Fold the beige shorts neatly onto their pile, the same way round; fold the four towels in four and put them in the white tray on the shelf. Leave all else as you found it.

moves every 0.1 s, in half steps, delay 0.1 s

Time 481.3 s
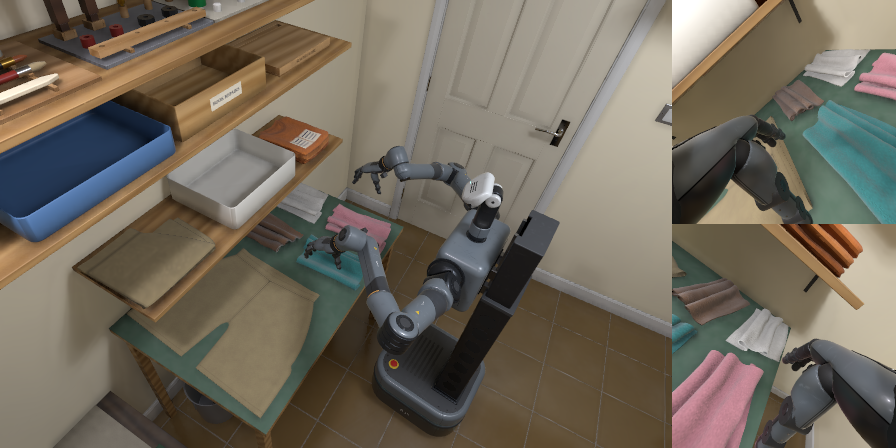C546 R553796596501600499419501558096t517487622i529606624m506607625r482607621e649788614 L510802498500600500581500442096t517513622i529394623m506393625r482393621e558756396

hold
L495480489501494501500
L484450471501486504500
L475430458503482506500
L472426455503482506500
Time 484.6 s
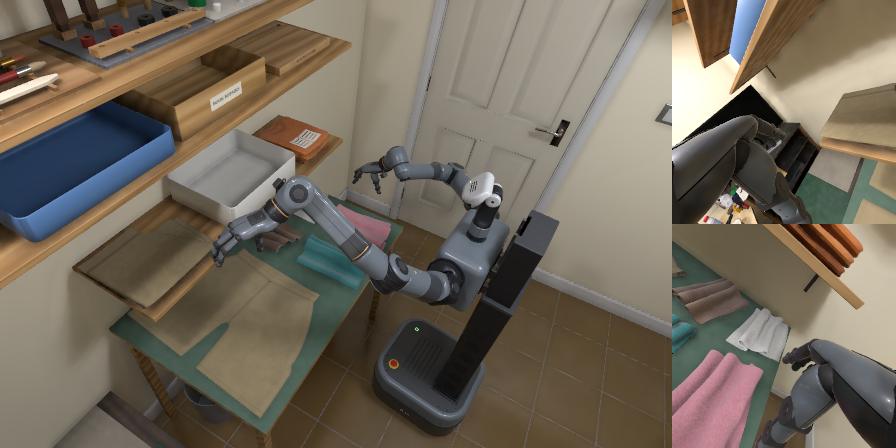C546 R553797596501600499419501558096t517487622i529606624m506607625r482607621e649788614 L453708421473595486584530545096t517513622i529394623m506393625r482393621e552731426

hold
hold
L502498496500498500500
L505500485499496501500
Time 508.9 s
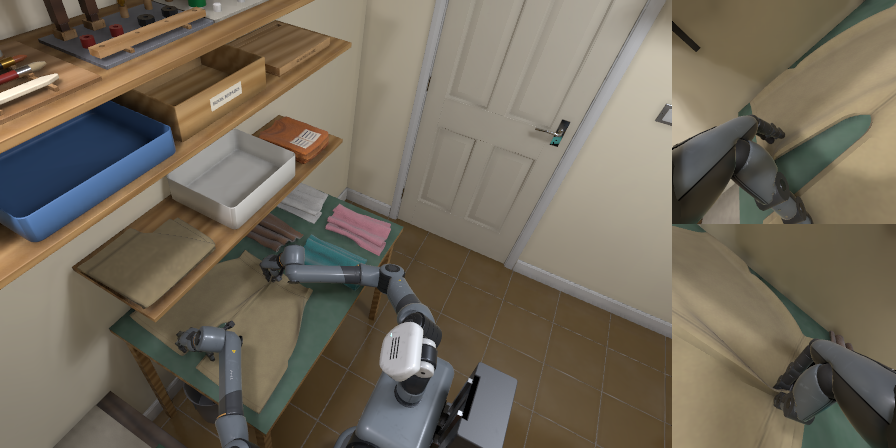C546 R458843502500600500416500555000t516535622i524548624m506554622r487549621e568802476 L405843425500600500584500446096t517514622i529392623m506387621r484420621e460801328

Lt501468505i499518505m500508502
Lt501461504i499520505m500510502
R498510504 L497514500t501462502i499520504m500512503r500499499
R498512504 L497516500t502469500i499516502
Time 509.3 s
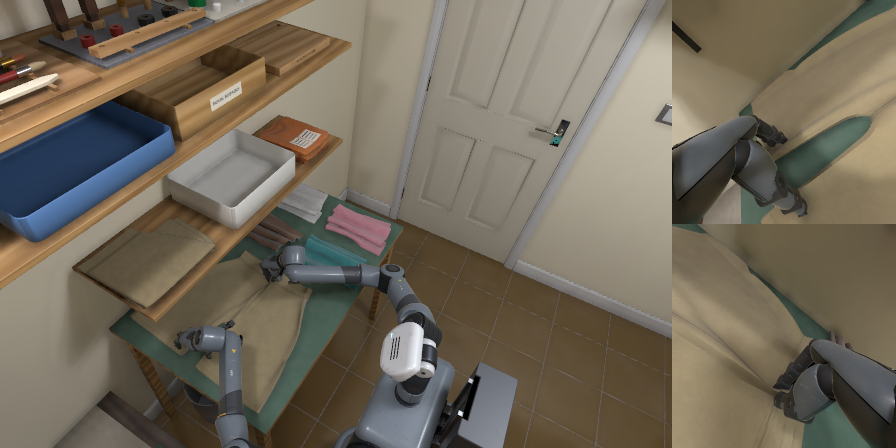C546 R458843502500600500416500555000t515536622i524549624m506554622r487548621e568802476 L405842425500600500584500446077t516494626i528406627m506395623r482396621e460801328

Lt502476497i499513500m500508503r501506500
L494516500t502480496i499510499
Li500508499m500504501r500503500
L497514500t503474488i498526493m500522497r501507500
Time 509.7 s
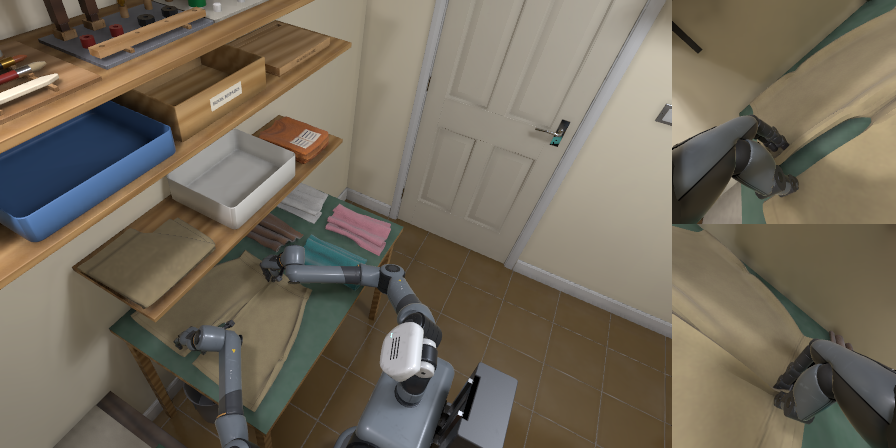C546 R458843502500600500416500555000t515536622i524549624m506554622r487548621e568802476 L405842426500600501584500445044t517471625i527417627m506404626r483402621e460800328

Lr501512500
Lt502483491i498524493m500521497r501516500
R498510504 L499510499t501492496i499513496m500513498r502517500
Li499512497m500510499r502517500
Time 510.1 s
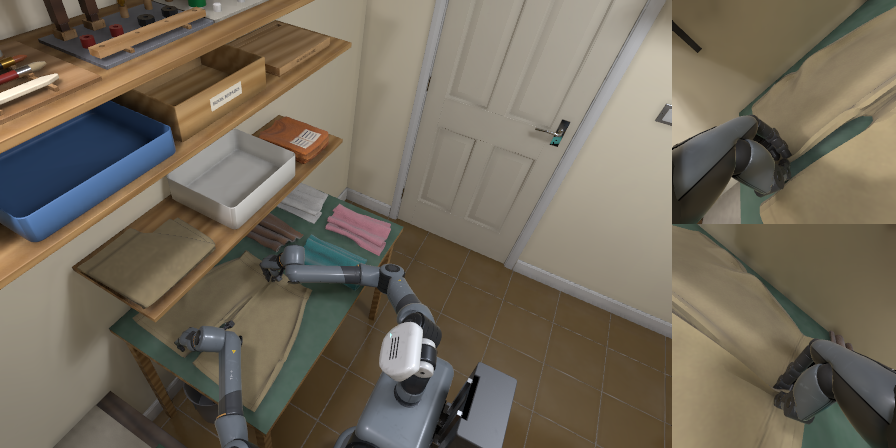C546 R458843502500600500416500555000t515536622i524549624m506554622r487548621e568802476 L405843425500600501584501446004t519451616i525436622m506425623r484416621e460801328

Lt501492497i499513496m500507499r501515500
L500510497t501490496i499514496m500505499r501511500
L499512499i499515496m500504500r501507500
Lt502489495i499516495r500504500
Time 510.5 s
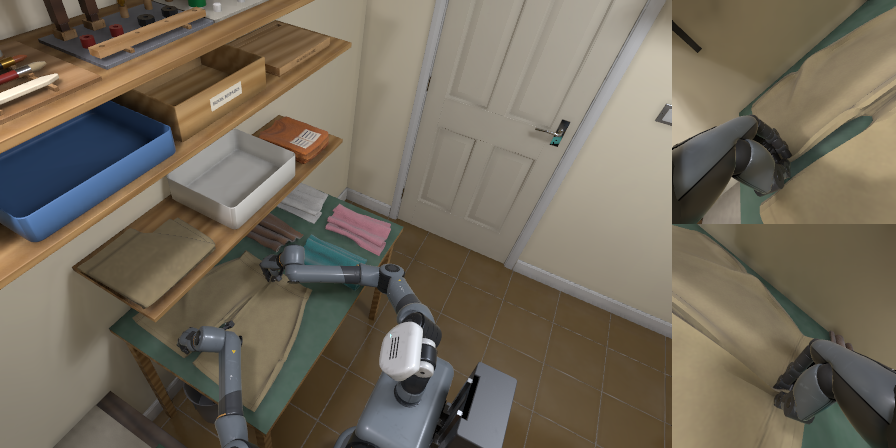C546 R458843502500600500416500555000t515536622i524549624m506554622r487548621e568802476 L405843425500600501584501446000t519451617i525437623m506434622r486433621e460801328

Lt502488495i499517495m500503500r500504500
Lt502487494i499518494m500504499r500504500
Lt502486494
R501510504 L500514500t502485493i498519493m500504499r500503500
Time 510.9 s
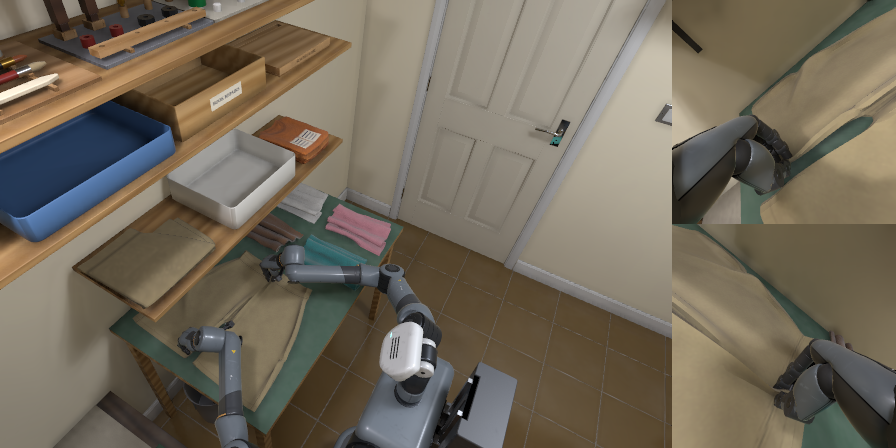C546 R458843502500600500416500555000t515536622i524549624m506554622r487548621e568802476 L404842425500600501584501445000t519451618i525437624m506437622r486437621e460801328

hold
L500512500t502485492r500503499
Li498520493m500503499
Lt502485492
Lt502484492m500503499
Li498520492m500504499r500502500
Li498521492
Lt502483491
Lm500504499r500502500
hold
L501512499
Li498522492
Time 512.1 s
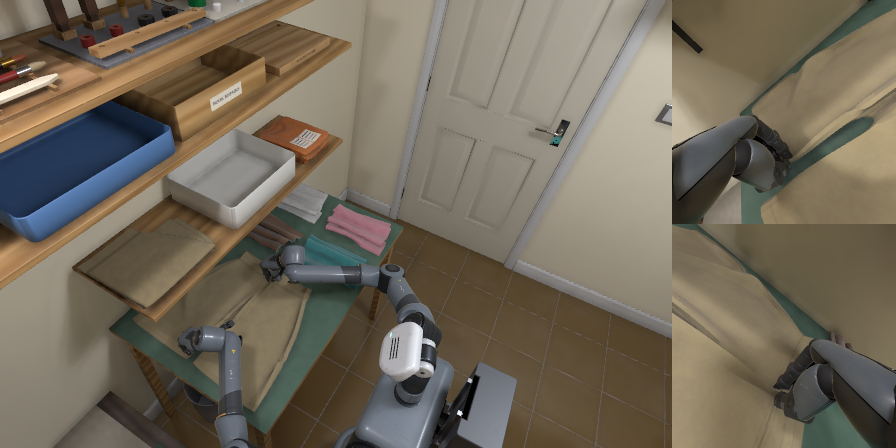C546 R458843502500600500416500555000t515536622i524549624m506554622r487548621e568802476 L404842426500600501584501446000t518450619i525437625m506440622r486442621e460801328

hold
Lt503483491
Lt503482490m500504498
R500508503 Li498522491r500502500
hold
R500510503
hold
Lm500504499
hold
hold
hold
hold
Lm500504498
hold
hold
hold
L501512499
R500508503
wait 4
Rt504525490i499485493m500501500r500504501 Lt502489495i499516494m500499500r500496501
Rt502500501i501511502m500517504r498522504 Lt498521506i501489501m500479503r498475503
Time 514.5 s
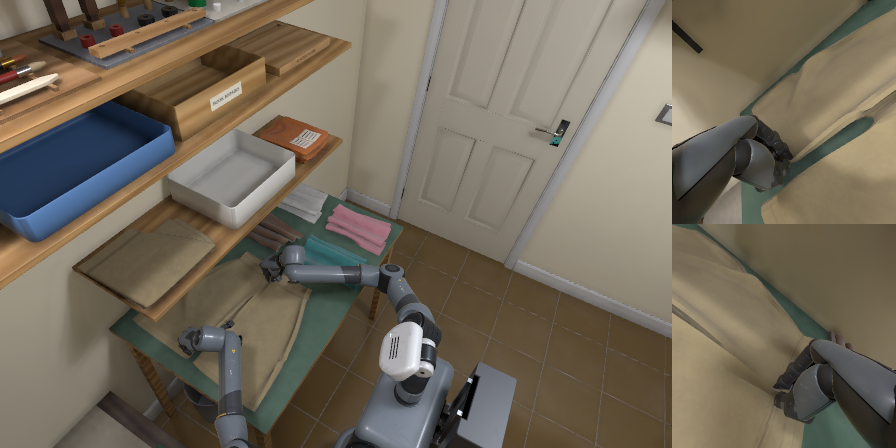C546 R458843502500600500416500555000t515536622i524549624m506554622r487548621e568802476 L404842426500600501584501446000t518450619i525438625m506441622r487443622e460801328

Rt501470503i503534503m500537504r496541503 Lt498557504i504462499m500457502r496453499
R498510504t502458502i504544501m500540503r496541500 Lt499565501i505449494m500454499r496453495
R498512504t502455498i504545498m500535499r497532497 Lt500556493i505448490m500463496r497465492
Rt501464494i504538493m500526496r499515497 Lt501535488i504466486m500473492r499485495
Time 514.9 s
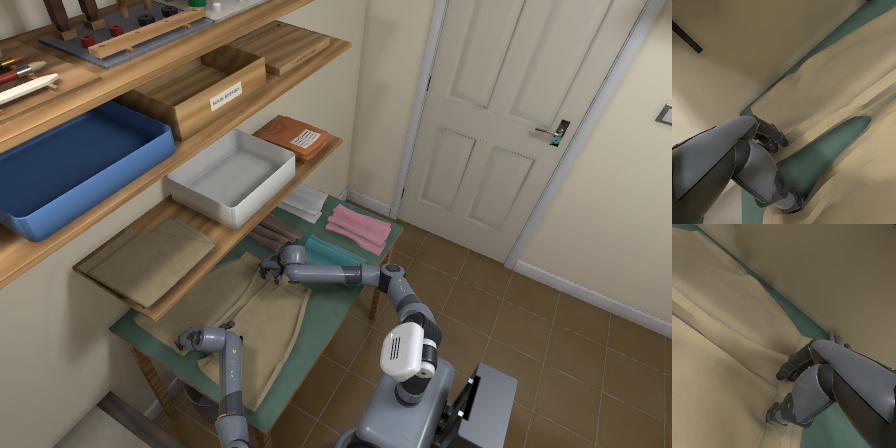C546 R458842502499600500416500555059t517510626i527581628m506589626r484588624e568802476 L405842425500600501584501446086t517502624i529399624m506400624r482397621e460801328

Rt501473492i503526492m500519496r499509497 Lt501518492i501491496m500478492r499492497
Rt500481494i502517494m500515497r500504499 Lt500510494i500503501m500484492
Ri500497501 Lt500503499i499508504m500496498r500499500
Rt499507503i499489505m500504500 L500502503t499497501i499507503m500508503r500505503
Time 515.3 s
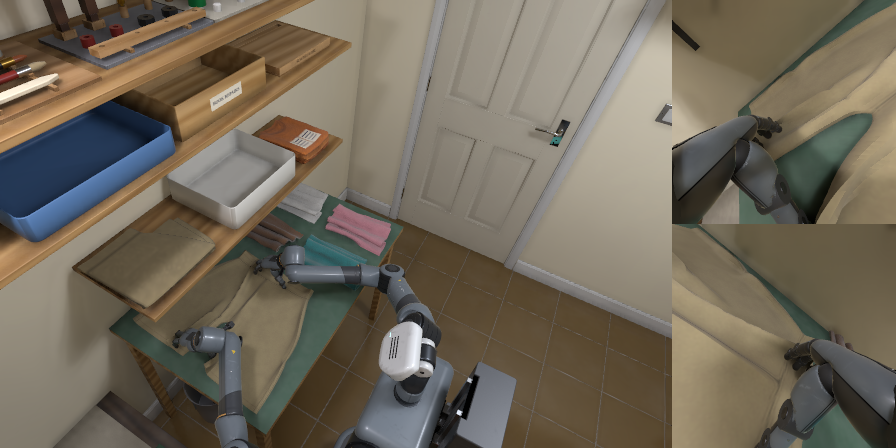C546 R458843503500600500416500555096t518480619i530614619m506609622r483600621e569802476 L405843425500600500584500446096t518522617i530382617m506374615r481385617e460801328

Rt499509504i499485506m500499502r500498500 L499504501t499492503i500507503m500512505
Rt500523507i499483504m500490503r500495500 L500506500t499484505i500508503m500512504
Rt500533506i498478503m500485503 L500508500t500486505i500508503
Rt501538504i498478502m500483502 Lt500492502i500505502m500505502
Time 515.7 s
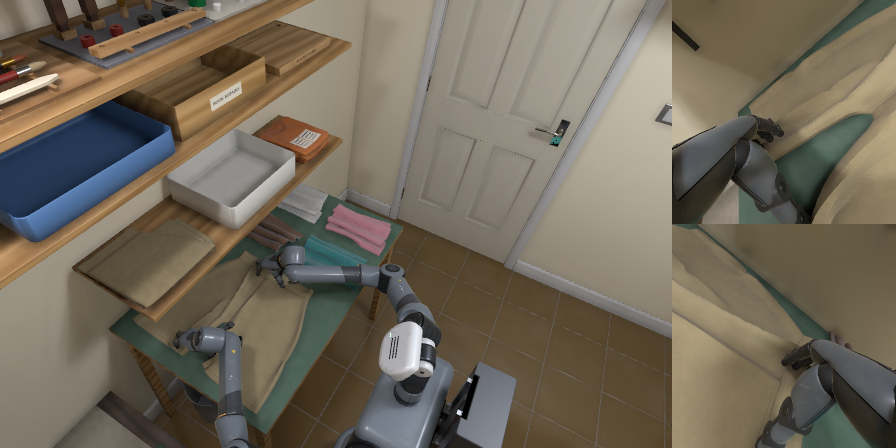C546 R458843503499600500416499555095t517490623i528598625m506606624r483598621e569802476 L405844425500600500584500446096t517512621i530390620m506385619r482390619e460801328

Ri499483500m500486501r500495500 L500510500t500499500i500502501
Rt501515501i500493499m500492500r501494500 Lt500502499r500502501
R498512504t500502500i500500499m500497500r501493500 Lt500504499i500499500
Rt500501498i500500499m500495499r501491500 Lt500505499m500502501r500502501
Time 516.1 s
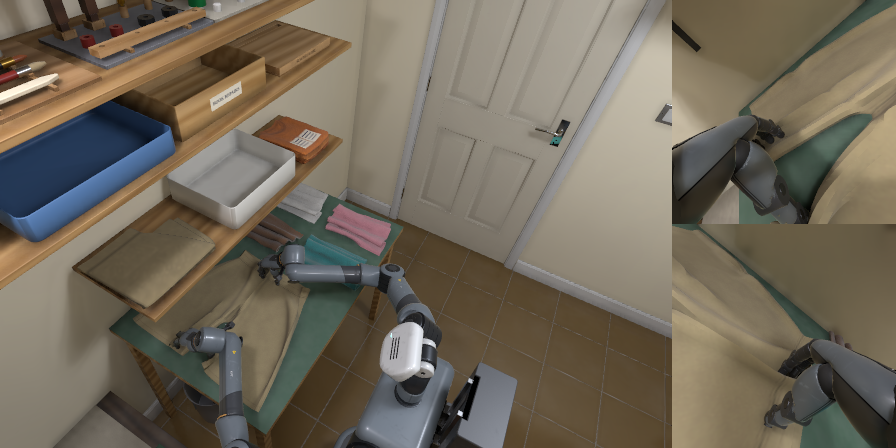C546 R458842502500600499416500555055t517513627i526579626m506590625r483592621e568801476 L405843425499600501584501446096t517511621i529392621m506387620r482391620e460801328

R498510504t500498498i500501499m500496499r501491500 Lt500505499r500502501
R500508503t500496498i500502499m500498499 Lt500504499i500499500
Ri500501500m500498500r500495500 L500508500
Rm500497500r500496500 Lt500502499m500501501
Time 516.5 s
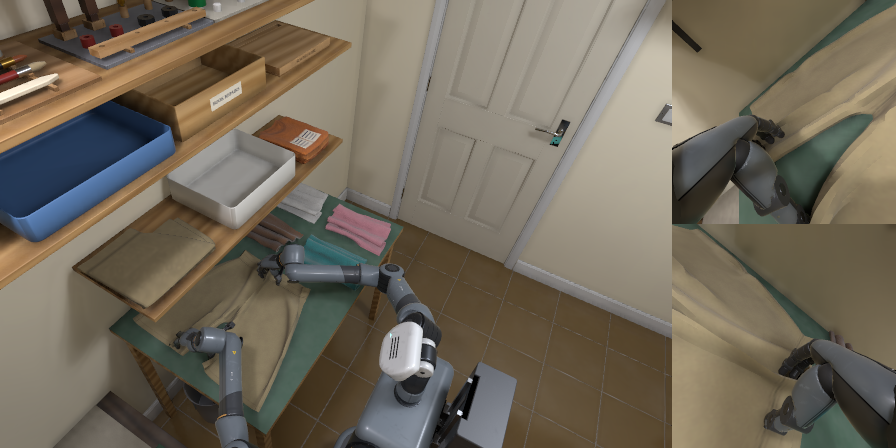C546 R458842502500600499416501555057t517510625i527581625m506587624r484582621e568802476 L405843425499600501584501446096t517516620i529391621m506388621r482392621e460801328

Ri500499500r500496500 Lr500502500
Rr500497500
Rr500498500 Li500499499
Lt500501500
R500508503t500498500r500499500
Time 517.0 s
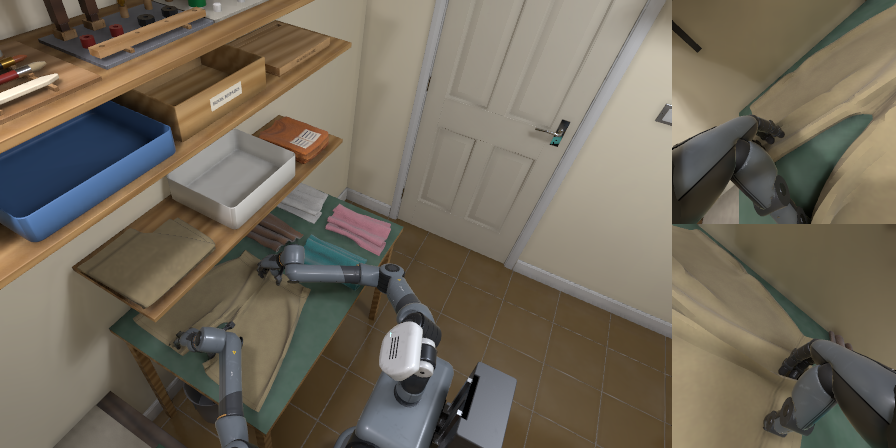C546 R458842503500600500416500555057t517509624i527580625m506585624r485578621e568802476 L405843425499600501584501446096t517517619i529391621m506388621r482394621e460801328

Li500499500
hold
Rt500498499
hold
L500508500
R501506501t499500500i500499500m500498501r500498500
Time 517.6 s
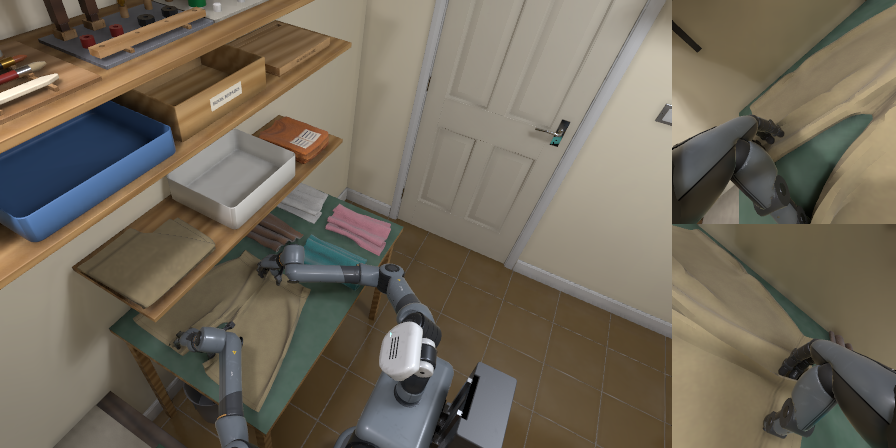C546 R458842503500600500416500555058t517508624i527580625m506585624r485577621e568802476 L405843425499600501584501446096t517517619i530390621m506388621r482394621e460801328

hold
R501508501
hold
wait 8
R501490501 L488500508
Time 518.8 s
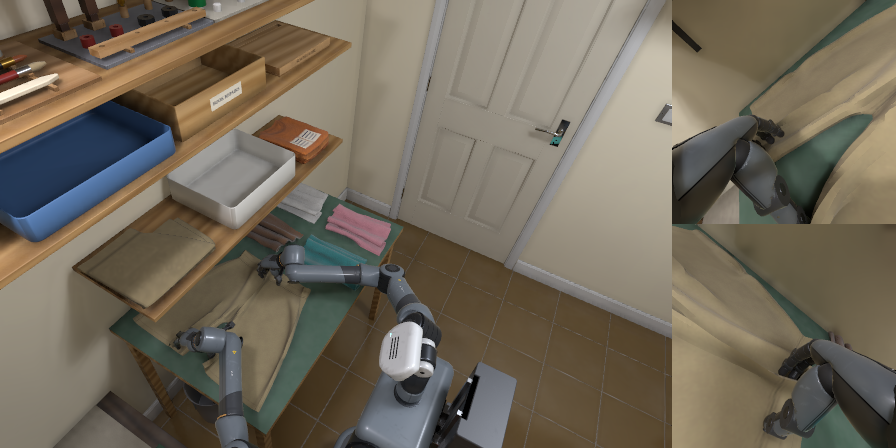C546 R458842503500600500416500555058t517507624i527580625m506585625r485575621e568802476 L405843425499600501584501446096t517517619i530390621m506388621r482394621e460801328

R501474501500498497500 L474492516499500496500
R500466503i500499500m500498500 L462492524499500496500m500500501
R501470499t500497500i501509500m500506500r499513500 L458492528
R503472497t500492500i501514500m500511500r498519500 L465494524
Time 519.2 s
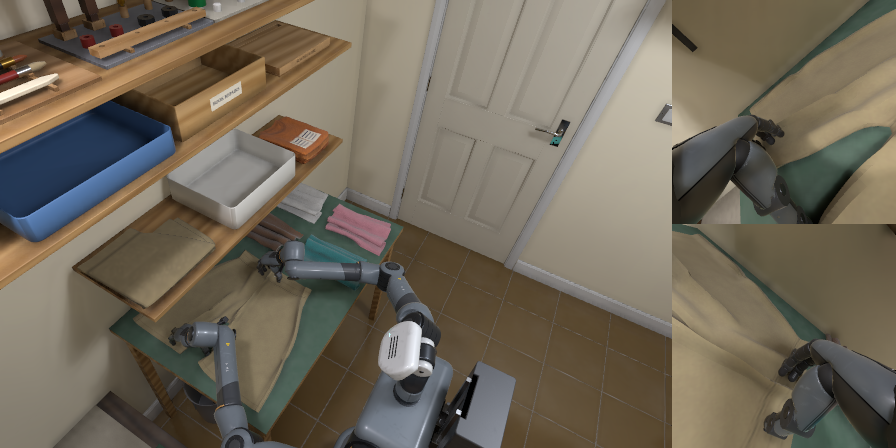C546 R458837503501600500416501554057t516508624i526579625m506583625r485575621e568800477 L399842429501600500584499446096t517518619i530390621m506389622r482394621e461799334

R504472496t500487500i502518500m500516500r498520500 L473492515t500502498i500497498m500497498r499492496
R507470496t500488500m500512500r499514499 L484478501t500503498m500496498r499491496
R511468495i501507500 L495462494i500497498m500496498
R514468495r500504500 L502456490m500498499
